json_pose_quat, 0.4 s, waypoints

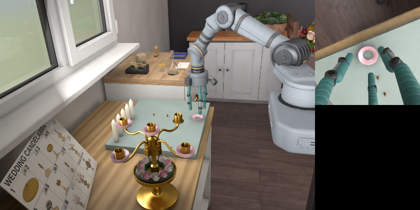R 456 -372 87, -1 2 -100, -35 94 2, 66. Camera 263 933 746, 27 -86 -43, -96 -27 -7
{"arm": {"position": [0.456, -0.372, 0.087], "rotation": [0.003, 0.177, -0.984, -0.010], "gripper": 0.066}}

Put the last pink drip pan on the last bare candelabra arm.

{"arm": {"position": [0.458, -0.371, 0.046], "rotation": [0.003, 0.176, -0.984, -0.003]}}
